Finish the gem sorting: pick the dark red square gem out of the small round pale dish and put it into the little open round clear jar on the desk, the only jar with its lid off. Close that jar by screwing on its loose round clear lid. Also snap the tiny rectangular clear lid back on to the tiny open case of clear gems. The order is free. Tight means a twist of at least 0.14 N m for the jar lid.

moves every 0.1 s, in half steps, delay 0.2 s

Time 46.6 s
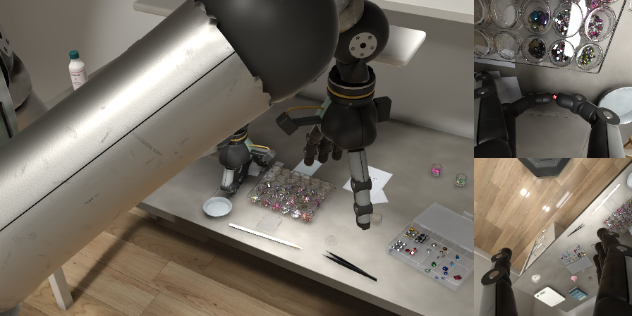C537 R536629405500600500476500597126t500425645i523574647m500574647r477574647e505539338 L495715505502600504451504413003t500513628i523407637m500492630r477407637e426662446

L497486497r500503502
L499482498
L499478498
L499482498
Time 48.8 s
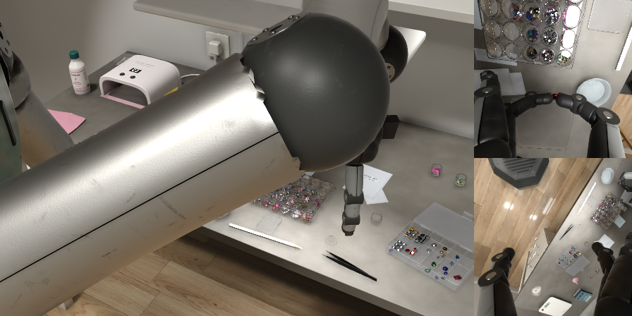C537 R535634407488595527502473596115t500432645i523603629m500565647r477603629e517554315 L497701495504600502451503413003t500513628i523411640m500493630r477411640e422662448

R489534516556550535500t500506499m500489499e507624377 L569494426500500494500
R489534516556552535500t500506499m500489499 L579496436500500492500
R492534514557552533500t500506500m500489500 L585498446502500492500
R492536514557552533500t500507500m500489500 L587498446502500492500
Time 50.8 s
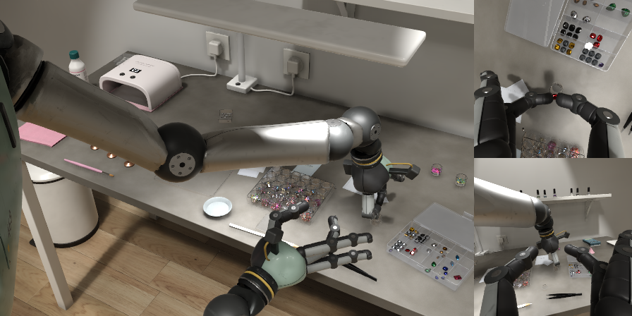C537 R530663423564483575576500435031t500472644i523597634m500520645r477597634e475656297 L571703470528596508454520413003t500513628i523411640m500493630r477411640e471635435

hold
L496496501
Ri500504496r500504496
Ri500505496r500505496
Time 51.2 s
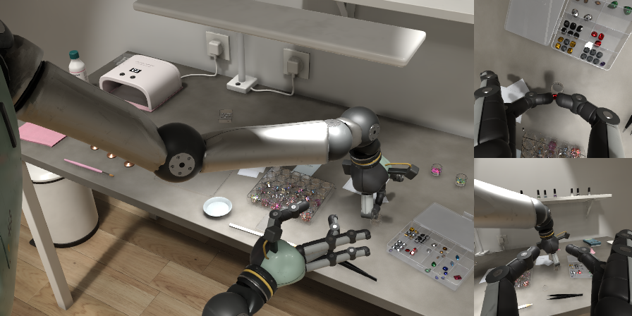C537 R530663423564483575576500435040t500470645i523595635m500528646r477595635e475656297 L571704470528596508455520413002t500513628i523411640m500493630r477411640e471636435

hold
R498502499
R498508499i500504496r500504496e503508503 Le504502499
R498514499i500504496r500504496e503516503 L498496499e504512499
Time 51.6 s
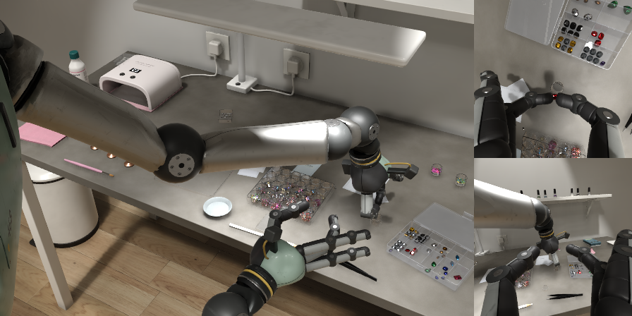C537 R530663423564483575576500435040t500470645i523598633m500528646r477598633e475656297 L570704470528596508454520413002t500513628i523411640m500493630r477411640e471636435

R499520498e504522501 Le504520501
R499524498e502526501 Le501524502
R498528499e501532502 Le501528502
R498532499e501536502 Le503530503
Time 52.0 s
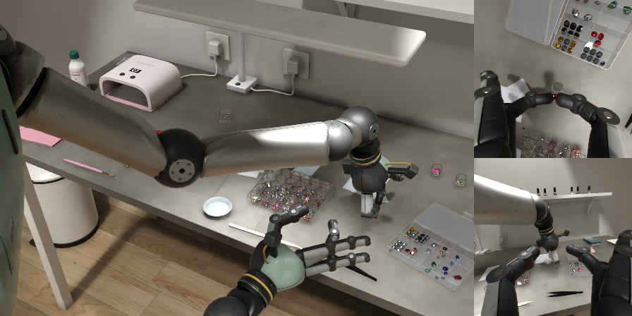C537 R530667423564483575576500435040t500470645i523599633m500528646r477599633e476661297 L571703470528596508454520413002t500513628i523411640m500493630r477411640e471641434

R498536499e501538502 Le505534504
R498540499e501542502 Le505534506
R498540499e501542502 Le505534506
R498540499e501542502 Le506534508
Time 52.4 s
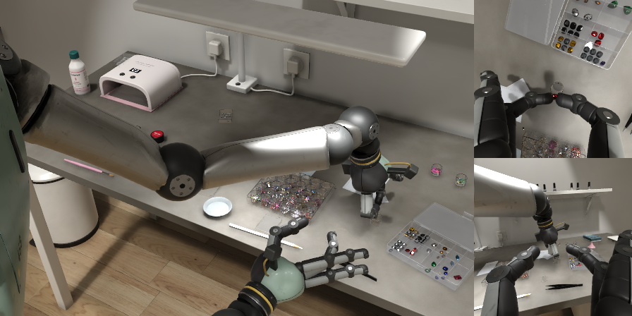C537 R530675423564483575576500435040t500470645i523599633m500528646r477599633e476669297 L570704470528596508454520413002t500513628i523411640m500493630r477411640e471649435

R498538499e501542502 Le506532508
R498536499e501540502 Le506530508
R498536499e501538502 Le506528508
R499532498e502534501 Le507524506
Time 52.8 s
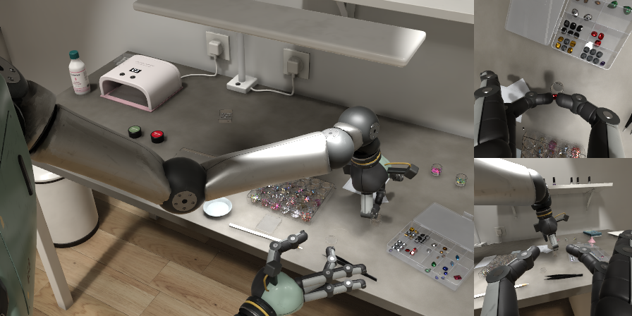C537 R530685423564483575576500435040t500470645i523599633m500528646r477599633e476678297 L570703470528596508454520413002t500513628i523411640m500493630r477411640e471657437

R499526498e502528501 Le507518506
R498522499e501524502 Le505514504
R498516499e501518502 L499498498
R498510499e501512502
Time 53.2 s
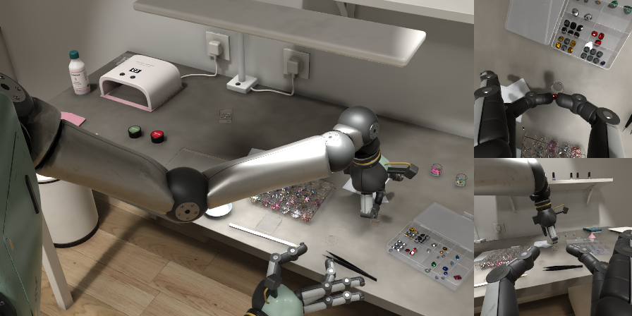C537 R530691423564483575576500435040t500470645i523599633m500528646r477599633e476684297 L570703470528596508454520413002t500513628i523411640m500493630r477411640e472663438

hold
hold
hold
hold
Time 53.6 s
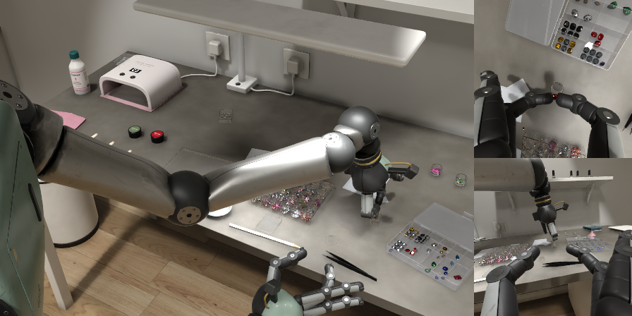C537 R530693423564483575576500435040t500470645i523599633m500528646r477599633e476686297 L570703470528596508454520413002t500513628i523411640m500493630r477411640e472664438

L500514500494500513500
L501526502491500524500
L501524502493500525500
L498518499494500521500
L496510499496500515500
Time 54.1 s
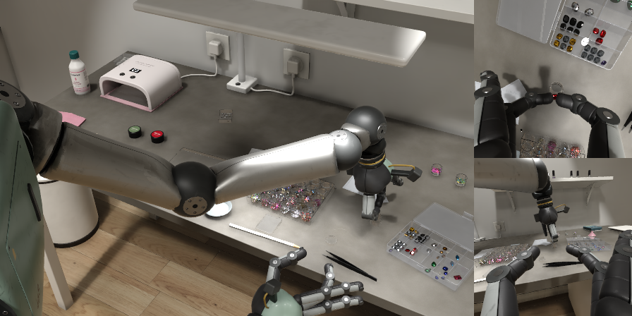C537 R530693423564483575576500435040t500470645i523599633m500528646r477599633e476686297 L571708471515599503452510413002t500513628i523411640m500493630r477411640e478654440

L496504499498502508500
hold
L496498499500500500500
hold
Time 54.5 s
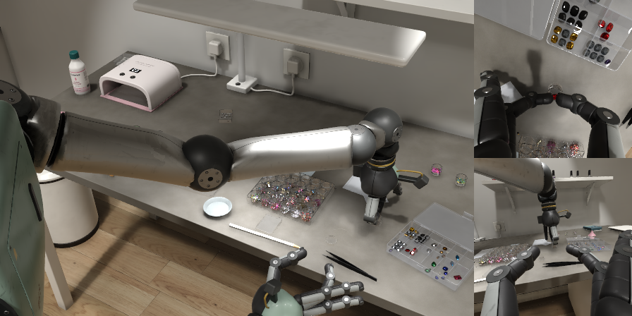C537 R530693423564483575576500435040t500470645i523599633m500528646r477599633e476686297 L571710471507600501451504413002t500513628i523411640m500493630r477411640e482646441

hold
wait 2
L497496497
hold
hold
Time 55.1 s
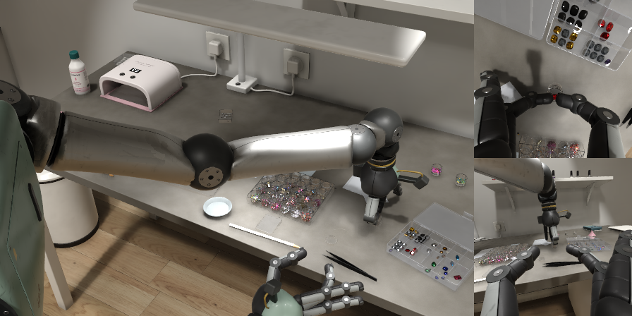C537 R530693423564483575576500435040t500470645i523599633m500528646r477599633e476686297 L571710470507600501451504413002t500513628i523411640m500493630r477411640e482646441

hold
Li500498498m500502499
Lt500500499i500499500m500501500
Lt500501500m500499500
hold
Lt500502500m500498500
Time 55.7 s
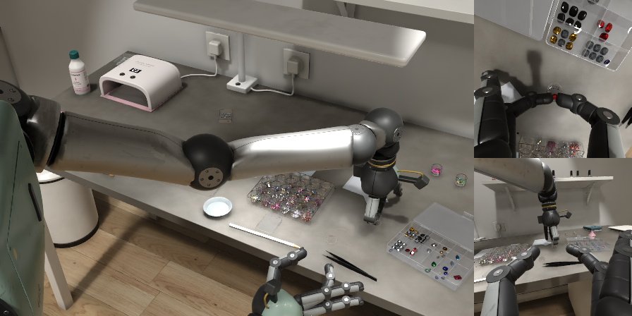C537 R530693423564483575576500435040t500470645i523599633m500528646r477599633e476686297 L571710470507600501451504413003t500513628i523412640m500493630r477411640e482646441

Lt500504500i500495497m500494500r500495497
Lt500506500i500491494m500491500r500491494
Lt500505501i500492494r500490493
Lt500502501i500492493m500495501r500494495
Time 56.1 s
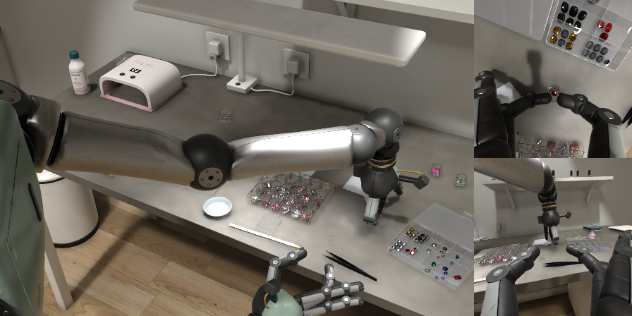C537 R530693423564483575576500435040t500470645i523599633m500528646r477599633e476686297 L571710470507600501451504413011t500516628i523407637m500488630r477407637e482646441

Li500494495r500495496
Li500496496r500496496
hold
Li500497497r500498498
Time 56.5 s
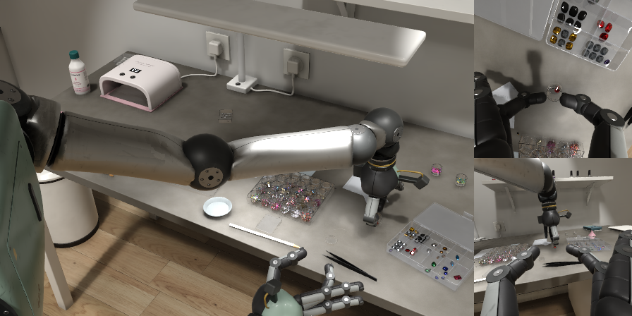C537 R530693423564483575576500435040t500470645i523599633m500528646r477599633e476686297 L571710470507600501451504413018t500519629i523400632m500483631r477400631e482646441

Li500497498
hold
L494492498t500503500i500496497m500497500
L491480495t500507500i500498498m500493500
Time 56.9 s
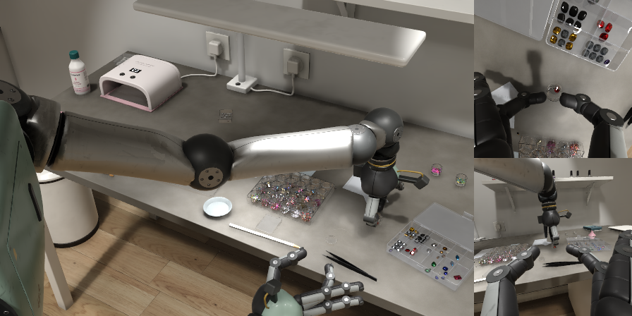C537 R530693423564483575576500435040t500470645i523599633m500528646r477599633e476686297 L571710470507600501451504413018t500519629i523399631m500483631r477398629e482646441

L472474488t500509500m500491500
L443480475
L419494462i500498498
L412506453i500497497
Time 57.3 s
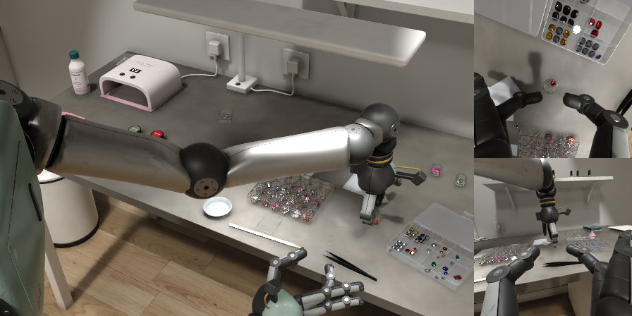C537 R530693423564483575576500435040t500470645i523599633m500528646r477599633e476686297 L563706467508600501451505413034t500526629i523400631m500475631r477398629e477656441

L413518454
L426524460
L446522472
L475510486
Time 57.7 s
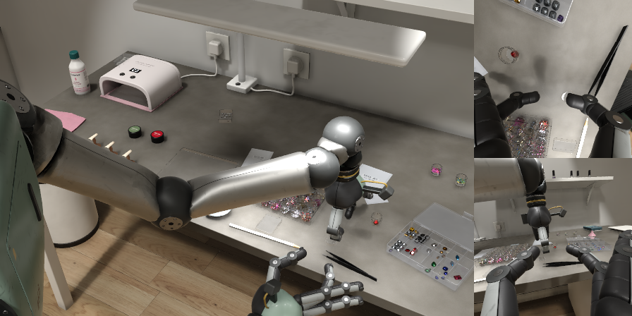C537 R530693423564483575576500435040t500470645i523599633m500528646r477599633e476686297 L547709458508600501451505413036t500528629i523400631m500474631r477398629e460674444

L493502496
hold
hold
hold
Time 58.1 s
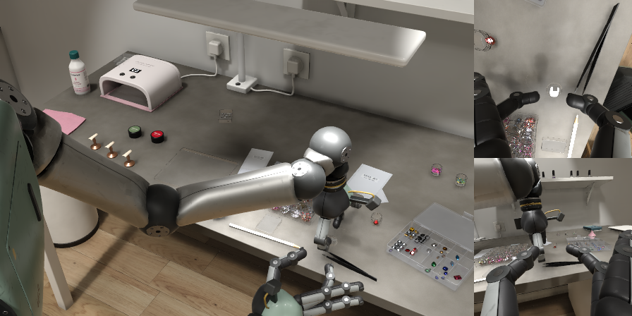C537 R530693423564483575576500435040t500470645i523599633m500528646r477599633e476686297 L544711457507600501451504413036t500528629i523400631m500474631r477398629e458676444

hold
L500498500
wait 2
L498498499
hold
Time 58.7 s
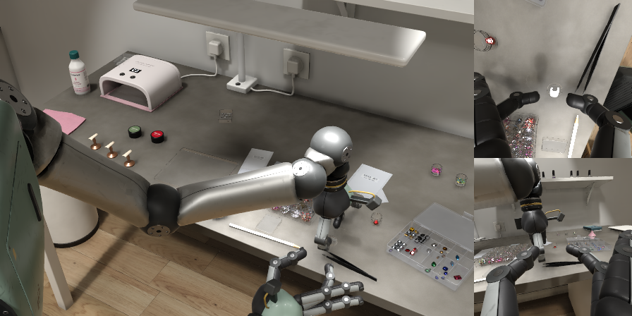C537 R530693423564483575576500435040t500470645i523599633m500528646r477599633e476686297 L544711457507600501451504413036t500528629i523400631m500474631r477398629e458676444

L498498499502502501500
L498498499503514497500
L499496498502528492500
L497496497502536492500
L497496497504536493500
L499500498501536498500
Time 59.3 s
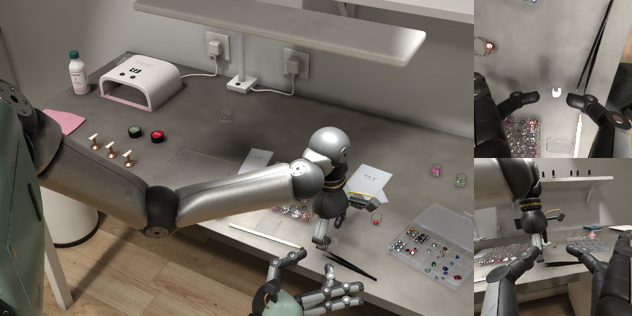C537 R530693423564483575576500435040t500470645i523599633m500528646r477599633e476686297 L544710457511599501440507421036t500528629i523400631m500474631r477398629e456678443

L499504498494536505500
L501504498493536508500
L498506499493534510500
L498508499495524509500
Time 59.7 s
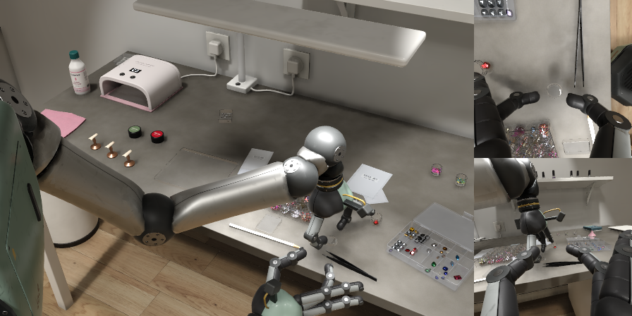C537 R530693423564483575576500435040t500470645i523599633m500528646r477599633e476686297 L544711456509600496418505443036t500528629i523400631m500474631r477398629e457678440

L498512499499512504500
L499514498499504502500
L498514499
hold
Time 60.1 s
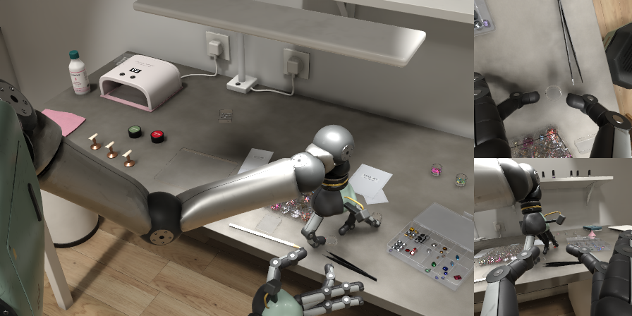C537 R530693423564483575576500435040t500470645i523599633m500528646r477599633e476686297 L544714456504600493412500453036t500528629i523400631m500474631r477398629e459677439

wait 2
L498500499
Lt500497500i500498498m500501500
L499500498t500494500m500505500
hold
Lm500505500
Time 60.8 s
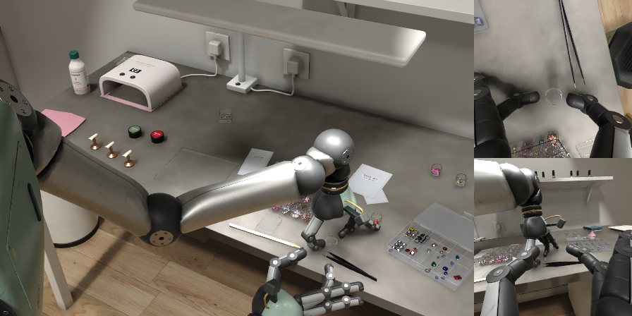C537 R530693423564483575576500435040t500470645i523599633m500528646r477599633e476686297 L544715456504600493412500453035t500527629i523400631m500474630r477398629e459677439

Lm500505500
Lt500498500m500505500
Lt500498500
Lt500497500
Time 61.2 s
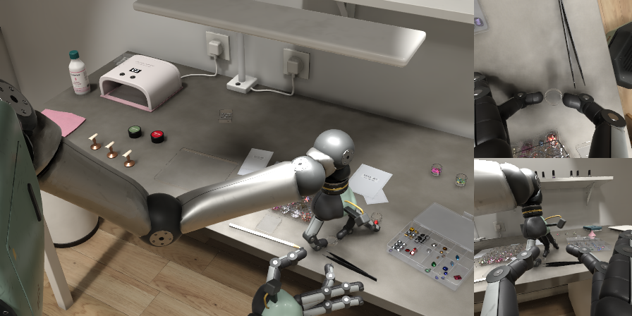C537 R530693423564483575576500435040t500470645i523599633m500528646r477599633e476686297 L544715456504600493412500452023t500522629i523400632m500481630r477398629e459677439

Lt500500499m500502499
Lt500499499i500500499m500505498r500504504
Lt500498498i500504503m500507497r500506505
Li500506505
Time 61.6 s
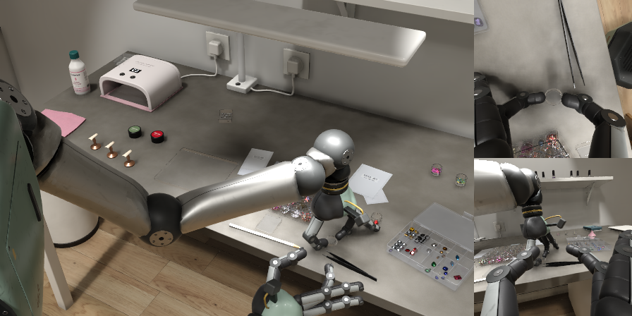C537 R530693423564483575576500435040t500470645i523599633m500528646r477599633e476686297 L544715456504600493412500452021t500522629i523402633m500483630r477398630e459677439

Lt500495498i500506505m500507497r500506505
L497500497i500505504m500506498r500506505
L497496497t500497499i500504503m500503499r500506505
L500488500i500503502r500506505
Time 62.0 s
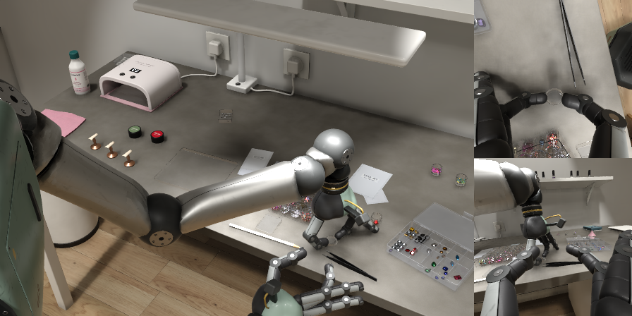C537 R530693423564483575576500435040t500470645i523599633m500528646r477599633e476686297 L545715456504600493412501452019t500521628i523405636m500484630r477401632e459677439

L505480504t500497499i500501501m500505498r500506504
L516472509500494500500t500496499
L532468518500480500500t500497499i500499499m500504499r500502502
L545472526500466500500i500498499m500503499r500504503
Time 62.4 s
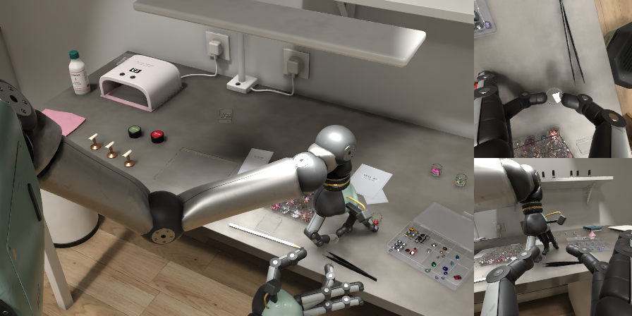C537 R530693423564483575576500435040t500470645i523599633m500528646r477599633e476686297 L546711457504600493413500451018t500521629i523409639m500485630r477408638e461675440

L556478531498462499500t500498499i500497498m500502499r500504502
L561486532500462500500i500495496m500502500r500499499
L565494536501462498500t500499500i500495496m500501500e568408497
L559502534501462498500i500496496r500495496e563400498
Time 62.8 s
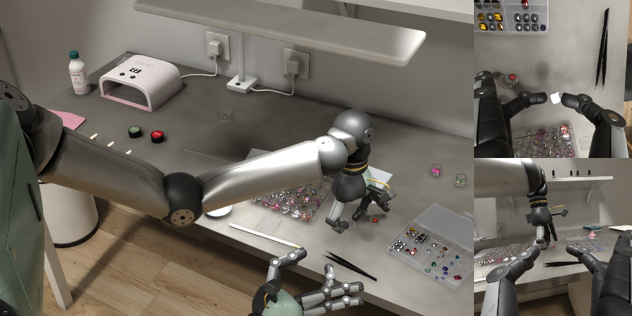C537 R530693423564483575576500435040t500470645i523599633m500528646r477599633e476686297 L560707465505600494431499427019t500521629i523407637m500484630r477410639e472662441

L554508530502462499500i500494495r500495497e557392504
L538508519502470499500r500495496
Li500493495r500495497
L502498501i500494495m500501500r500496496
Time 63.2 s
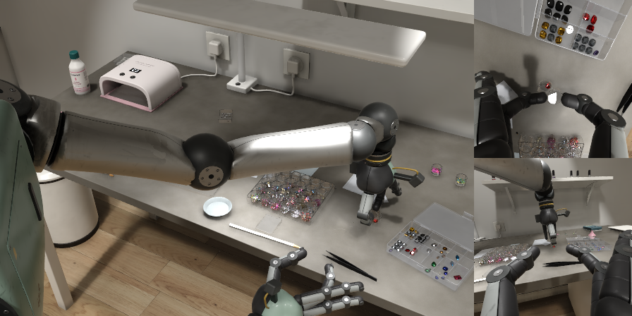C537 R530693423564483575576500435040t500470645i523599633m500528646r477599633e476686297 L571709470506600495451499413019t500521629i523405636m500484631r477403634e484641442

L496498499501500498500
hold
Lr500495496
hold
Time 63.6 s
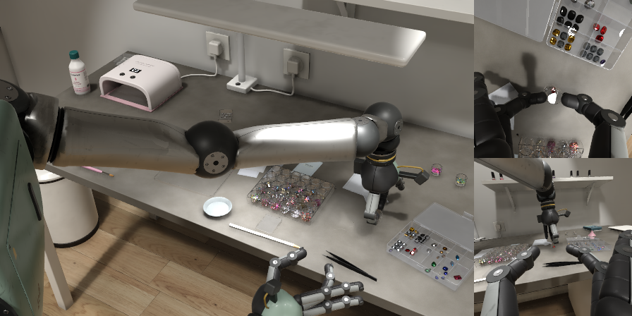C537 R530693423564483575576500435040t500470645i523599633m500528646r477599633e476686297 L571709470507600496451500413019t500521629i523400631m500484631r477404635e484640442

hold
L495498496
hold
L494496498i500499499r500499499
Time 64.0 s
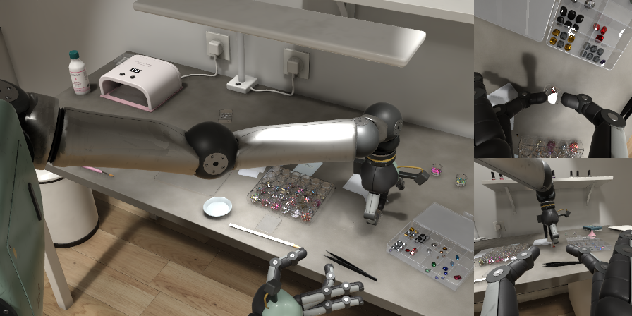C537 R530693423564483575576500435040t500470645i523599633m500528646r477599633e476686297 L571709470507600496451500413019t500521629i523400631m500484631r477399631e484641442

hold
hold
L495496503496486499500
L494496507494470500500
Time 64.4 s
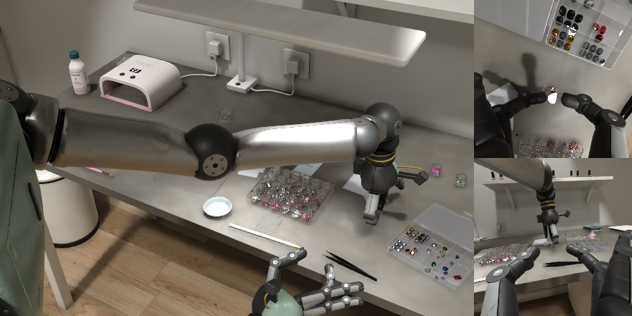C537 R530693423564483575576500435040t500470645i523599633m500528646r477599633e476686297 L571709470507600495452499412019t500521629i523399630m500484631r477400631e484641442

L493496508492466500500
L493496508492468500500
L493498504496480499500
hold
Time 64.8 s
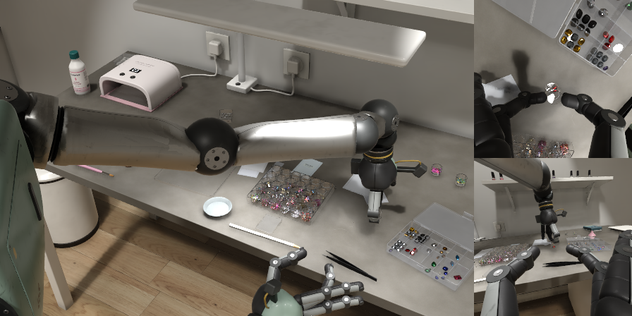C537 R530693423564483575576500435040t500470645i523599633m500528646r477599633e476686297 L570709472509599491474494404019t500521629i523399630m500484631r477400632e485638444

L495498496500498500500
L496496499
hold
hold
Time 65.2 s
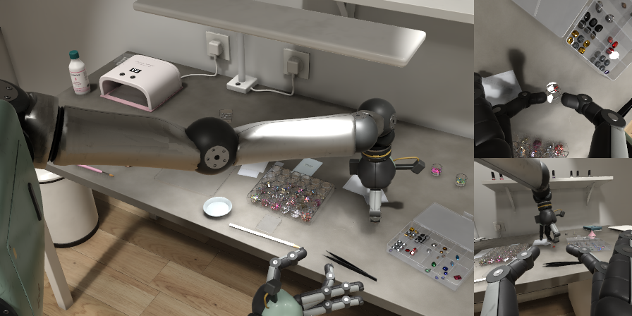C537 R530693423564483575576500435040t500470645i523599633m500528646r477599633e476686297 L570709472509599492476494403019t500521629i523399630m500484631r477400632e485639443

L496498499
L496500499
L496502499
L496504499
L496504499
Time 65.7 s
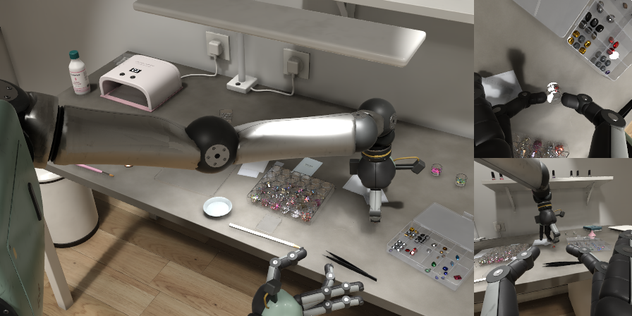C537 R530693423564483575576500435040t500470645i523599633m500528646r477599633e476686297 L570709472509599492476494403019t500521629i523399630m500484631r477400632e485638444

L496504499
L494506498
L494506498
Li500501501m500502499
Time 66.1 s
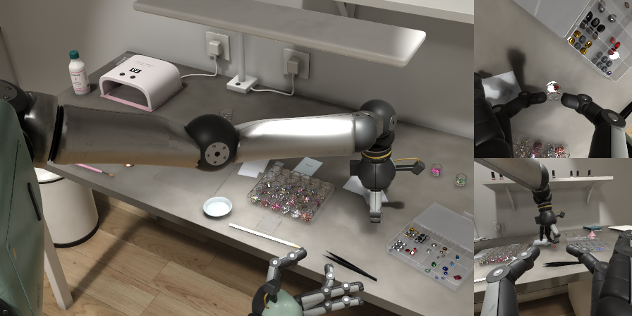C537 R530693423564483575576500435040t500470645i523599633m500528646r477599633e476686297 L571710473509599492476494403019t500520628i523399630m500484631r477400632e485638444

Li500502502r500499499
L494506498i500504503m500504498r500501500
Li500504503r500501501
Lt500499500i500503503m500504498r500501501
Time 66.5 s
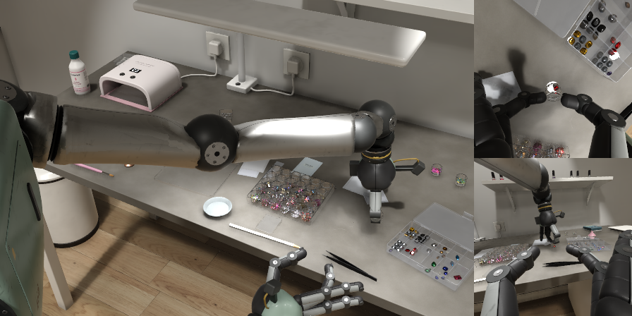C537 R530693423564483575576500435040t500470645i523599633m500528646r477599633e476686297 L571710473509599492476494403019t500520628i523400632m500484631r477401633e485638444

L497504497498500493500t500498500i500506504m500505498r500501500
L495506496498500485500i500506504r500502501
L492506498497500482500r500502502
L492506498497502482500i500505503r500506504
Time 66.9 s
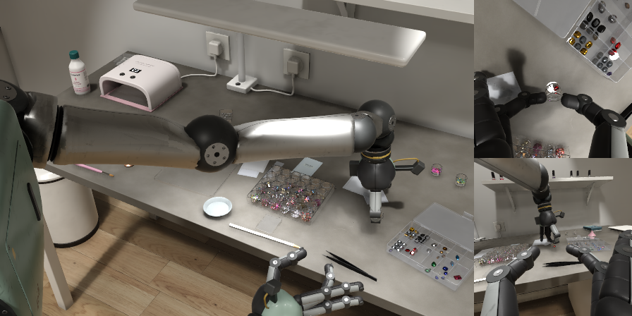C537 R530693423564483575576500435040t500470645i523599633m500528646r477599633e476686297 L571710473513599490475494403019t500520628i523406636m500484630r477404635e483644442

L494506498495500482500
L494506498496500484500
L494506498498500491500r500504502
hold
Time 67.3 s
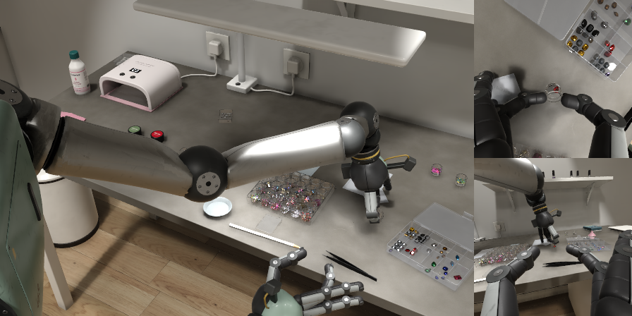C537 R530693423564483575576500435040t500470645i523599633m500528646r477599633e476686297 L571710472526596487475494403019t500520628i523411639m500484630r477409638e479654438

hold
Lm500504499r500500501
L497504497498500499500i500499500r500499500
L497504497500500494500
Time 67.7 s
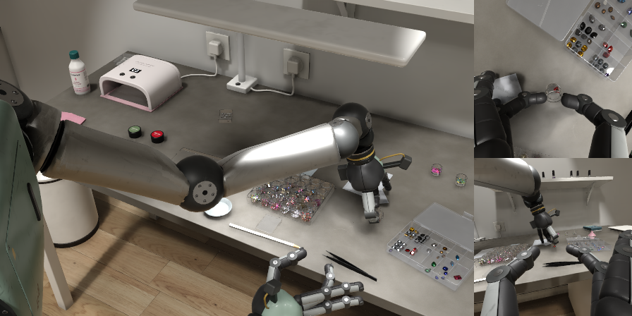C537 R530693423564483575576500435040t500470645i523599633m500528646r477599633e476686297 L571710473529595487474495403019t500521628i523412639m500484630r477411639e478655437

L497506497502500486500i500499499r500499499
L497506497501500484500i500499499m500503499
L494506498501502484500t500498500i500498499
L497506497503502484500i500498499
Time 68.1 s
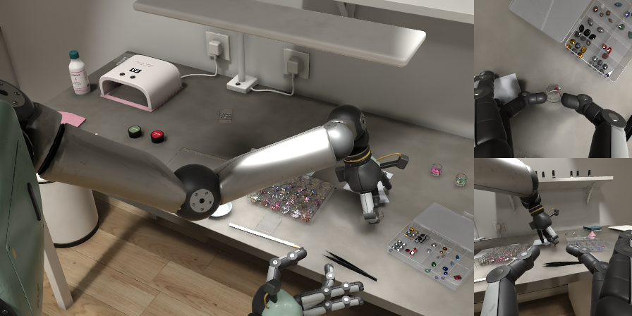C537 R530693423564483575576500435040t500470645i523599633m500528646r477599633e476686297 L571710472538592487474498404019t500521628i523411639m500484630r477409638e476659434

L496506499502500486500r500499499
L496504499500500492500i500499499
hold
hold
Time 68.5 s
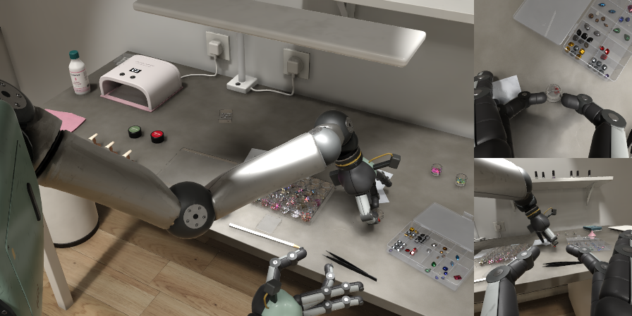C537 R530693423564483575576500435040t500470645i523599633m500528646r477599633e476686297 L571710472546588488473501404019t500520628i523409638m500484630r477409638e474663429

L496500499
L496496499499500502500
L496494499499500504500
L499494498499500504500r500499500
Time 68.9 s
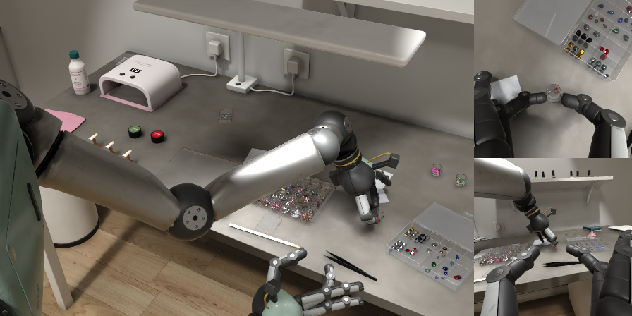C537 R530693423564483575576500435040t500470645i523599633m500528646r477599633e476686297 L571710472545588488473500404019t500521629i523408637m500484630r477408637e474663429

L501494498500496513500i500499499m500502499r500498499
L503494497499490525500t500499499i500498499m500501500r500498498
L502494499497486530500i500497498r500497498e540430543
L500496500497484530500i500496497r500496497
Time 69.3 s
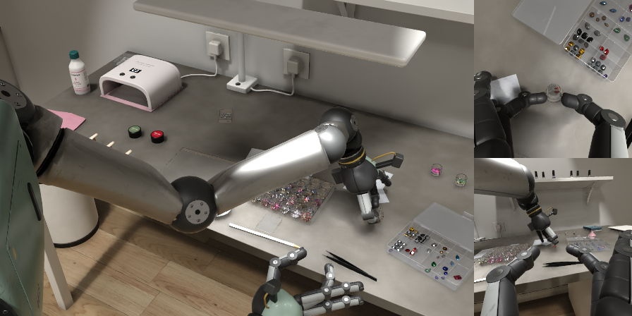C537 R530693423564483575576500435040t500470645i523599633m500528646r477599633e476686297 L571709472536593489477497403019t500521629i523407637m500484630r477407637e476659434

L498496499499490518500i500496497r500496497
L496496499m500501500r500497498
Li500497498r500497498
Li500498498r500498498
